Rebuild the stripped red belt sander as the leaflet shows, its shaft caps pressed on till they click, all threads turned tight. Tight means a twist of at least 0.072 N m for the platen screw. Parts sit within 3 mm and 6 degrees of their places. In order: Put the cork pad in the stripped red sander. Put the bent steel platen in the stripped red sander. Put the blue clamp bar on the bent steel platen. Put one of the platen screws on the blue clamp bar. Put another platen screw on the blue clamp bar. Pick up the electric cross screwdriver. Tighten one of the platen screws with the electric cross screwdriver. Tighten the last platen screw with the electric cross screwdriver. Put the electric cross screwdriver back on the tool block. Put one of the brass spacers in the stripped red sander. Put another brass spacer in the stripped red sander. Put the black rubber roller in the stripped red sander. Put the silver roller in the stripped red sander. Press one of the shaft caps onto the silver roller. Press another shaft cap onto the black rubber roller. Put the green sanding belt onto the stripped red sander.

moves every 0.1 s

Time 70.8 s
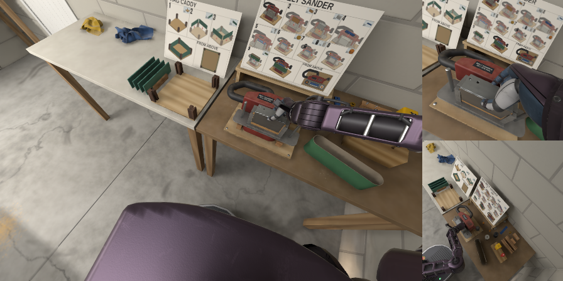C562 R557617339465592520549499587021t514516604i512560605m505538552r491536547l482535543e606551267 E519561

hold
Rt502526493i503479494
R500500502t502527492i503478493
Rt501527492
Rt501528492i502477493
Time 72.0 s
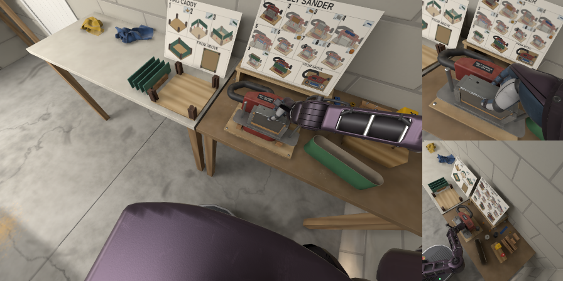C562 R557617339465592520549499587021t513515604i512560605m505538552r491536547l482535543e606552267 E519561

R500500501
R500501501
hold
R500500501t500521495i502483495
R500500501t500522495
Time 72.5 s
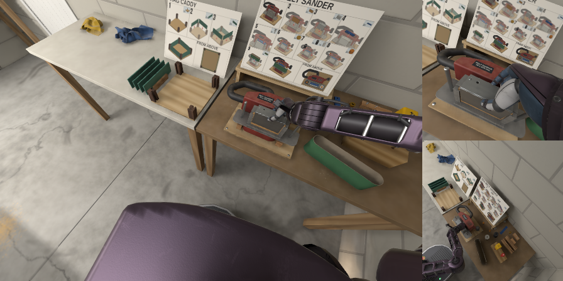C562 R557618339465592521549499587021t513515604i512560605m505538552r491536547l482535543e606552267 E519561

Ri503482495
Rt500525494i503481495
Rt500526493i503480494
Rt501527492i503479493
Rt500526493i503480494
Rt500525493
R499500502t499516497i501488497
Rt500503500i500498500
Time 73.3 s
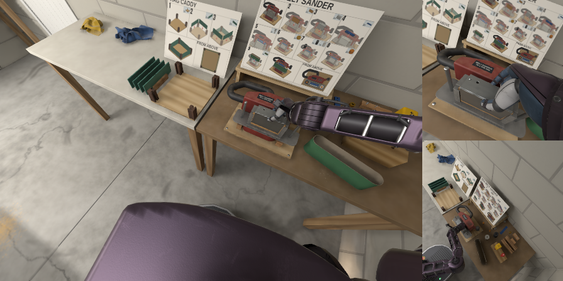C562 R557618340465592521549499587022t513515604i513560605m505538552r491536547l482535543e606552267 E519561

Rt500498500i500502500
Rt500497500i500504500
R499499500t500494500i500508500m500500502r500499501l500500501
Rt500495500i500508500m500499505l500499503
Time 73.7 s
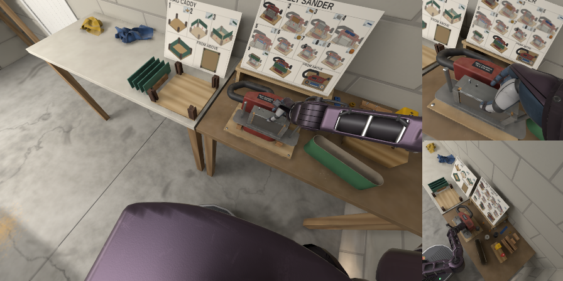C562 R557618340466592521549498587030t513509605i513567605m505537553r492536547l482535543e606552267 E519561

Rt500497500m500498506r500498505
Ri500502500m500499506r500499504l501498504
R499495499m500500505l500500503
R499485499t500501500r500500502
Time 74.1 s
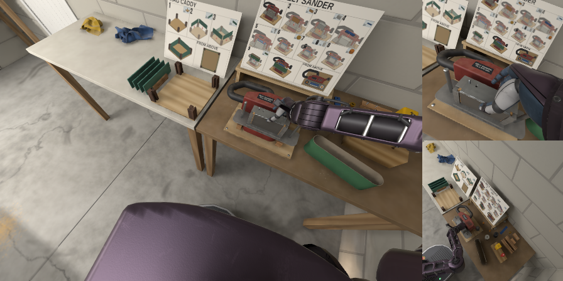C562 R557617340466592521549498587033t513508605i513570605m505536561r492534552l482533548e606552266 E519561

R499475499l500500501e501482497
R499472500r500500502l501500501e500478498
R498477500t499500500m500500501
Rr500500502l500500501
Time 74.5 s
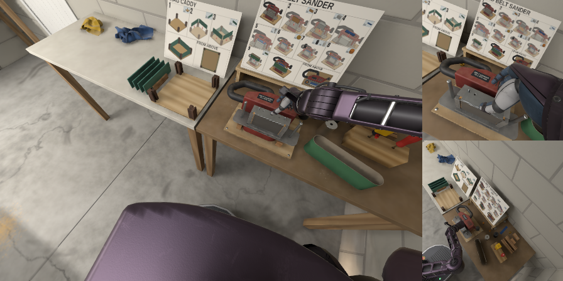C562 R557607340466592521549498587033t513508605i513570605m505536562r492534554l482534549e606544265 E519561

R499497499
hold
Rr500500501
B502499501
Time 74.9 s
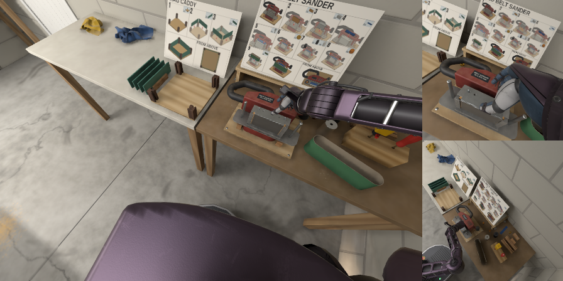C562 R557606340466592521549498587033t512508605i513570605m505536563r492534555l481533549e606544265 E519561

B510494507
B523488517
B535481526
B546476533
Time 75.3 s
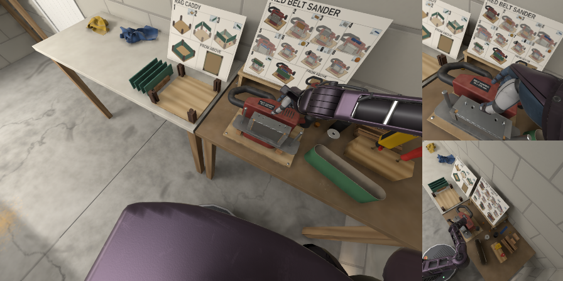C562 R558606340466592521549498587033t512508605i513570605m505536563r492534555l481533549e606544263 E519561

B552473538
B555473540
B551474538
B545477533
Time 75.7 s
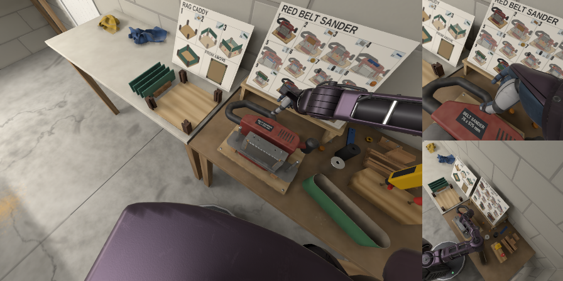C562 R557607339466592521549499587033t512508605i513570605m505536563r492534555l481533549e604544261 E519561

B536481526
B523488517
B510494508
hold
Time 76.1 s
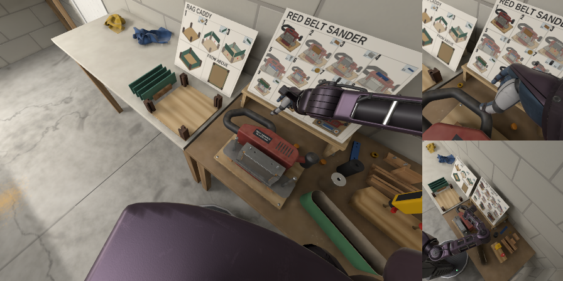C562 R556607339466592521549499587033t512508605i513570605m505536563r492534555l481533549e605544264 E519561

hold
hold
hold
hold
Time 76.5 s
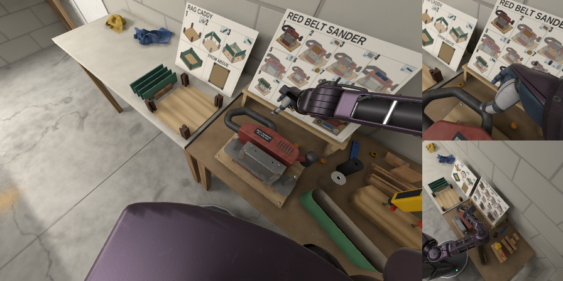C562 R557607340466592521549498587033t512508605i513570605m505536563r492534555l481533549e606544265 E519561

hold
hold
R506505485500504500500t500498500i500502500
R515512472500508500500
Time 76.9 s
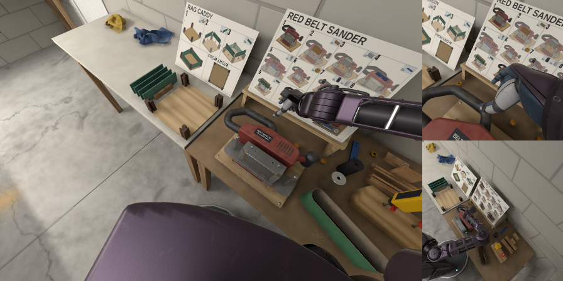C562 R559608336467592522552498585034t512508605i513571605m505536563r492534555l481533549e608545263 E519561

R525516463500512500500
R533515461499514499500e517510464
R540514464499516499500e515507462
R544511470499517500500
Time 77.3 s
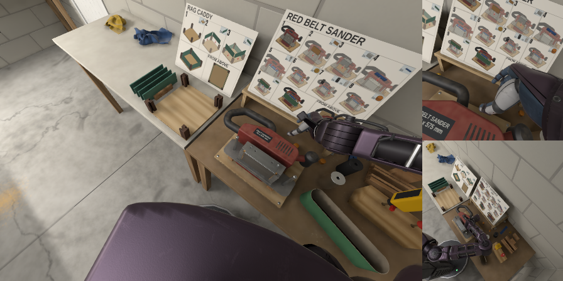C562 R574615321472592528569498573035t512507605i513572605m505536563r492534555l481533549e614550250 E519561

R549509476499517500500
R552506481499516499500
R553504484499516499500
R553504485499516500500
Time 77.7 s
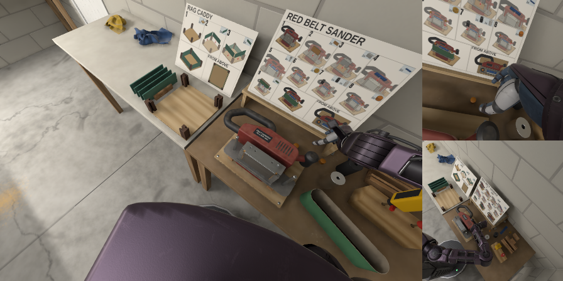C562 R596617314479592533584499554035t512507605i513572605m505536563r492534555l481533549e617552234 E519561

R554506487499516500500e502500476
R553509489499515500500e501501483
R553513493500514499500e500503491
R553518496500512499500e500504498
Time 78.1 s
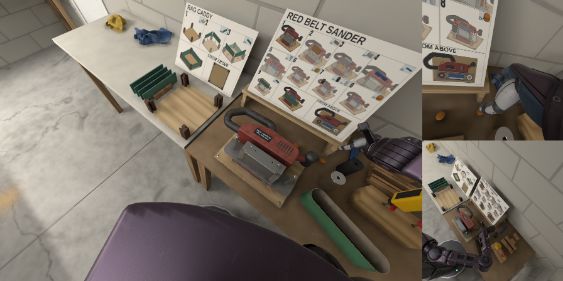C562 R619622310486592536593500536035t512507605i513572605m505536563r492534555l481533549e618553226 E519561

R551522500500510499500
R548525503499508500500
R547529506499507500500
R545531508500506499500
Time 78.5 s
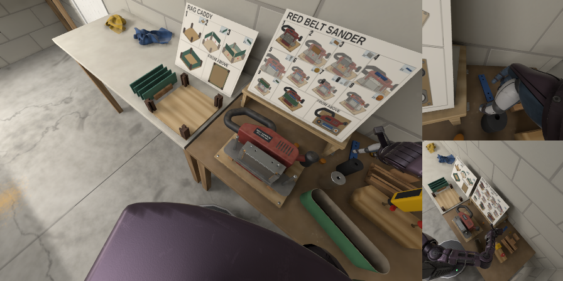C562 R640633311490593536597501525035t512507605i513572605m505536563r492534555l481533549e618555231 E519561

R543531509500505499500
R538530509500505499500
R526526509
R512520509
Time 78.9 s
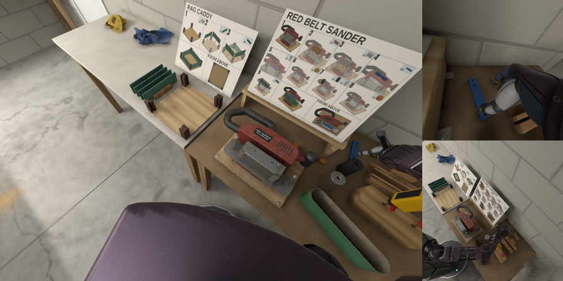C562 R654645314492593537598500520035t512507605i513572605m505536563r492534555l481533549e615562242 E519561

R503512507
R499507504
R499503502
hold
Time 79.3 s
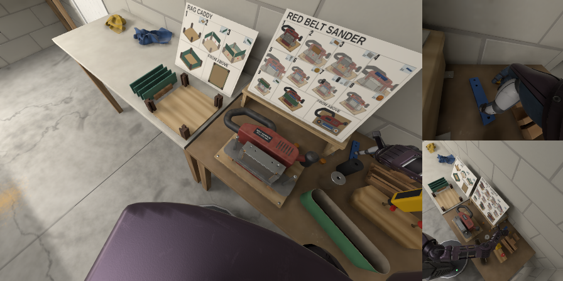C562 R655648316493593537598500520035t512507605i513572605m505536563r492534555l481533549e613566247 E519561

hold
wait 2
R498507502
R498515505
R497516507
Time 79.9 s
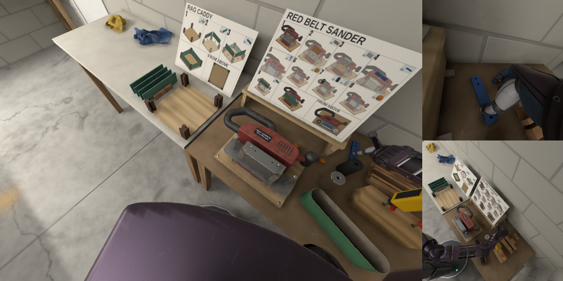C562 R655651317493593537598500520035t512507605i513572605m505536563r492534555l481533549e612568249 E519561

R497513506
R498511504500501500500
R498509503
R498505502500500500500
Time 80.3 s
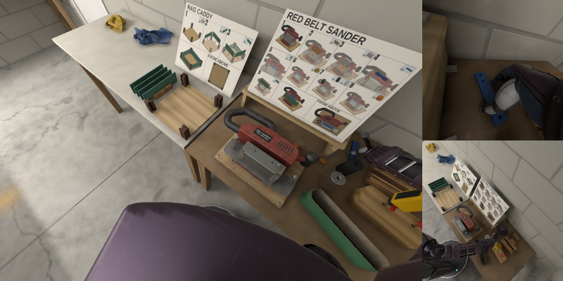C562 R654656319493593537598500519035t512506605i513572605m505536563r492534555l481533549e609573253 E519561

hold
hold
Rt500506500i500495500l501499501
Rt500512500i500489500
Ri500489500
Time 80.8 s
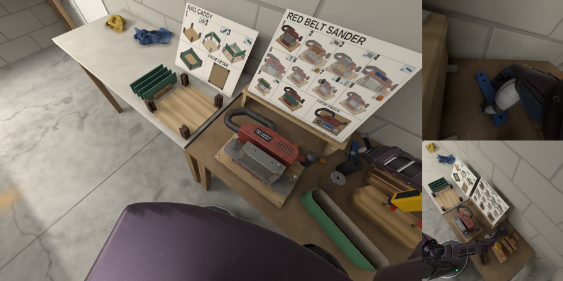C562 R655656320492593537598500520031t513509605i513568606m505536563r492534555l482533550e609573254 E519561

Rt500511500i500488500
Rt499510500i500488500
Rt500505499i501491498m500500499l500500499
Rt501519494i503478492m500500498r500500498l500500498
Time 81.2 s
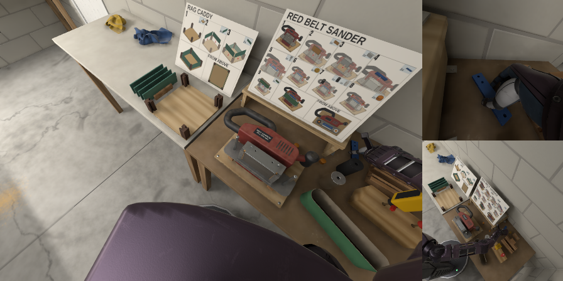C562 R655656320493593537598500519017t513518605i513560606m505536562r492534555l482533550e609573254 E519561

Rt503532486i506467483m500500497
Rt503535484i505470484m500500497r500500497l501500498
Rt504537482i506468483m500500497l501501498
Rm500500497r500500498
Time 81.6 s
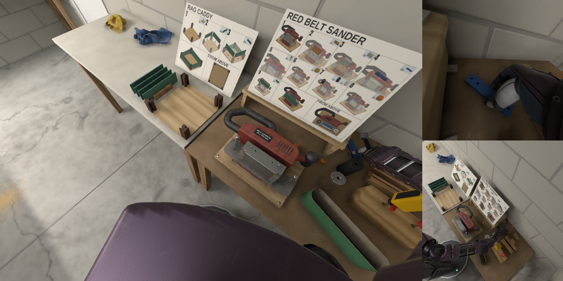C562 R655656320493593537598500520011t514522604i513554604m505536559r492534553l483533548e609573253 E519561

Rr500500498l500500498
Rt503535483i506467482m500500497r500500498l500500498
hold
Rm500500497r500500498l500500498
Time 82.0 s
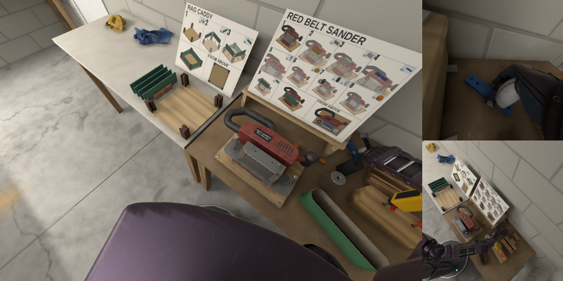C562 R655656320493593537598500520011t514523604i513555604m506536555r492534550l482533545e609573254 E519561

R499498500
R499494500
R499490499i506467482m500501499r500501498l500501499
R499487499
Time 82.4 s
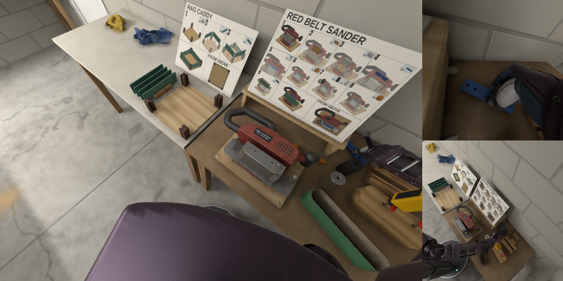C562 R654654319493593537598500519006t511525603i514549603m506537553r492534548l482534544e610572252 E519561

R499485499t504526488i503478489m500501499l500501499
R499485500t504518493i502486494m500501499r500501499l500501499
R499489500t503511497i501493498
R499492500t503510497i500493498
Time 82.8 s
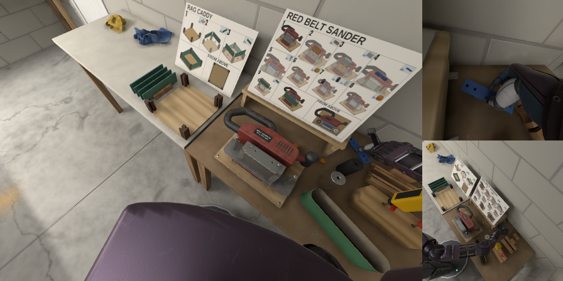C562 R654649320493593537598500520007t511524603i515549603m505538552r492535547l482535543e612568250 E519561

R499495499t503514495i501490496r499501499
Rt503518494i502485494
Rt504523491i503480490
Rt505527488i504476487m500500501
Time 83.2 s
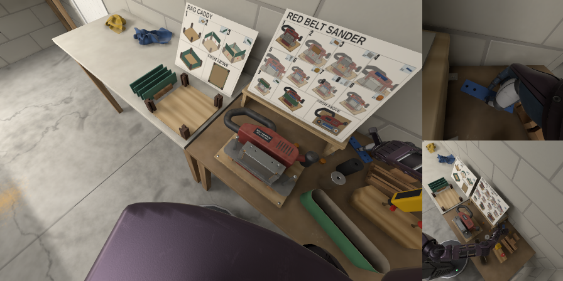C562 R655648319493593537598500519007t511524604i515548603m506538552r491536546l482535542e612567250 E519561

Rt505532485i503474485
Rt506533483i504473484
Rt506533484i504475485
Rt506530486i504478487
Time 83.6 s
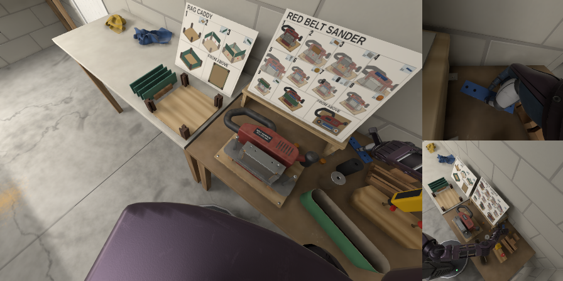C562 R655648319493593537598500520007t510523604i515547603m505538553r491536546l482535542e612567250 E519561

Rt506527489i503481490
R500501500t505522492i502485493
R501505500t504520493i502487494
R502509500t504517494i502489495
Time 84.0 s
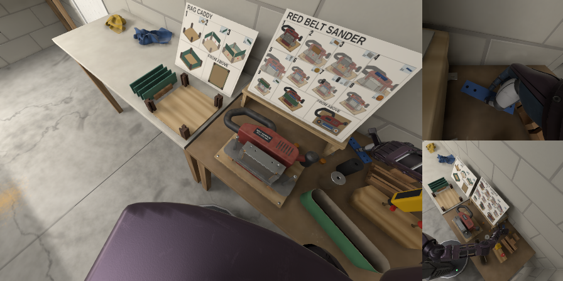C562 R655650320493593537598500520007t510523604i514548603m506538553r491536546l482535542e611568250 E519561

R502510500t504516495i502490496
R502509500t504518494i502488495
R501507499t505523491i503483492
R499504500t502512497i501491497
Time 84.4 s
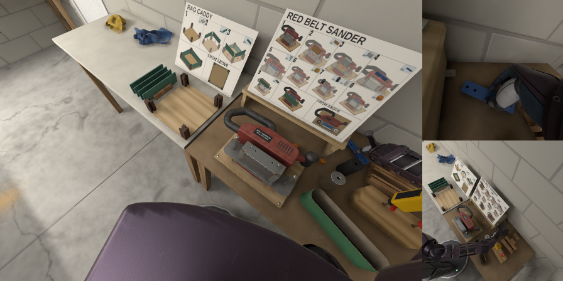C562 R656654320492593537598500520007t510523604i514548603m506538553r491536546l482535542e609572253 E519561

Rt501500500i501500500
Rt500498500i500502500
Rt501496500i500504500
Rt501489500i499512501m500499502r500500501l500500501
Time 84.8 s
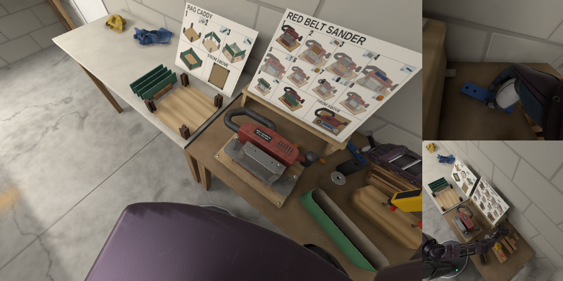C562 R656654320493593537598500520012t510520604i514551603m506538553r491536546l482535542e609572253 E519561

Rt502490500i499514502m500499505r500498505l500498504
Ri499512502r500499504l500499503
Rt501498501m500500505r500499506l501499505
Ri500503500m500500505
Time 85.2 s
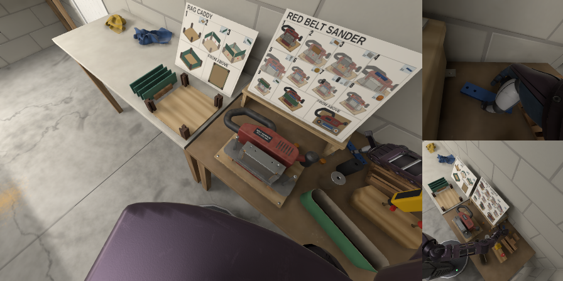C562 R656654320493593537598500520027t512512604i513565605m506537559r491534552l482533547e609572253 E519561

Rt501500501i500502500r500499504l501499503
Rr500500502l500499502
Rr500500501l500500501
Rl500500501
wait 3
R498501499500499499500
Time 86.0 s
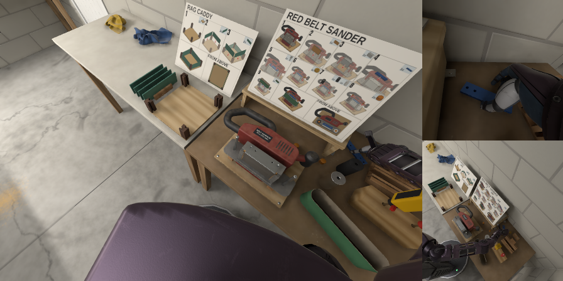C562 R656654320493593537598500520028t512512605i513566605m506537562r491534555l482533550e609572253 E519561

R497503498500497499500
R497504497500497499500
R497503498501497499500
R497504498
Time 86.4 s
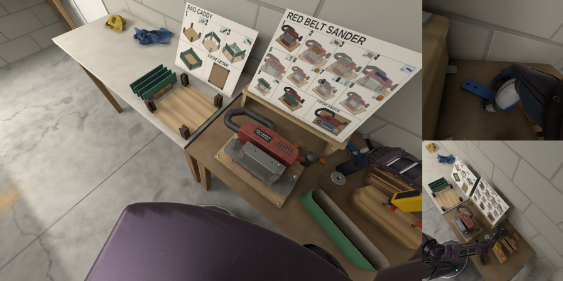C562 R655656319492593537597498524028t512512605i513566605m506537562r491534555l482533550e609573252 E519561

R498505499500499499500
R498504499
hold
Rt499511500i500488500
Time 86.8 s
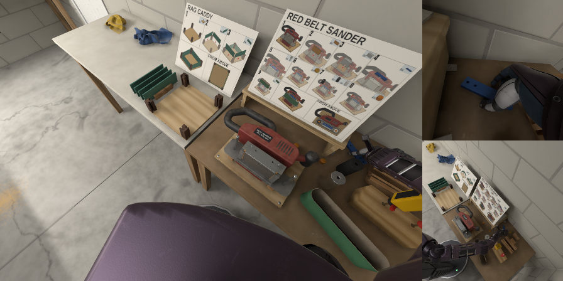C562 R656656319493593537597498524027t515513605i513566605m506537562r491534555l482533550e610574252 E519561

Rt498512500
Ri500489500
Rt498508499i500499500
Rt498504499i500498500
Rt498512497i501491497m500500499r500500499l501500499
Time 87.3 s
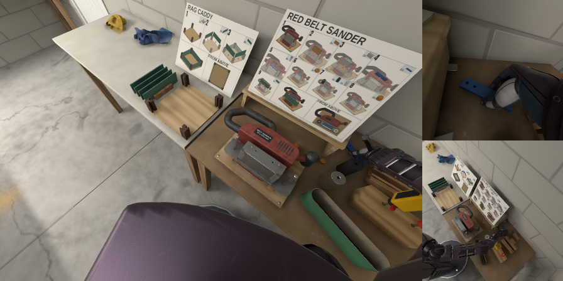C562 R656656319492593537597499524016t515518605i513556606m506537562r491534555l482533550e610574252 E519561

Rt499521494i502482494m500500497r500500497l501500498
Rt500525492i503480492
Rm500500497l501500498
Rm500500497r500500498l501500498
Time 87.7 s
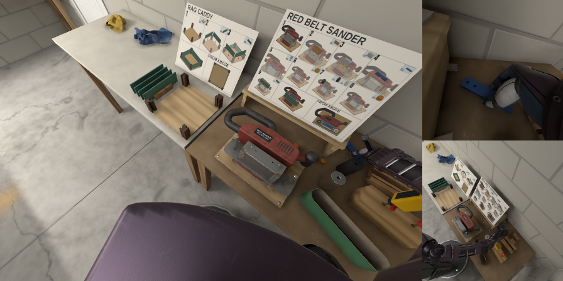C562 R655656319492593537597498524013t515520605i513553605m506537559r491534553l482533548e610574252 E519561

Rt499523493r500500498
Rm500500497r500500498l500500498
Rr500500498l500500498
hold
Rm500500498r500501498l500501498
R500500501
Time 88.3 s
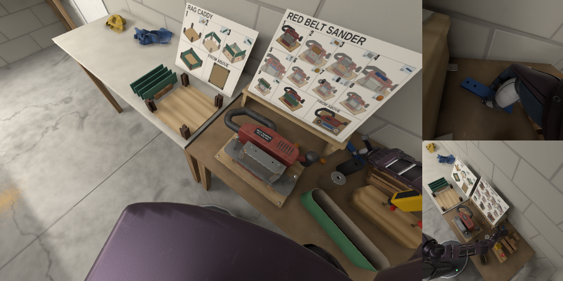C562 R655656319492593537597498524013t515520605i513553605m506537554r492534549l482533544e610574252 E519561

R500496501e501495501
R500492501e503492501
R499488500t499516496i502487496m500501499r500501499l500501499
R498486499t500510497i502492497
